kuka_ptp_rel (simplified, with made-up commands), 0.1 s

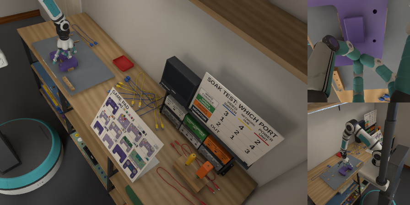R joints -6 47 111 -1 22 68, 532 44 894, 0 -1 -100, 48 -88 1, 3, tips 0 -9 133, 102 -33 138, 7 7 133, -6 7 133, -102 -33 138. Torso joints 829. Base. Camera 40 -1109 1983, 51 37 -78, 73 -66 17

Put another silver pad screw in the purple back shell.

PTP_REL {A1 -1.58, A2 0.82, A3 -1.93, A4 -0.12, A5 1.11, A6 4.16}
GRIP(0.0)
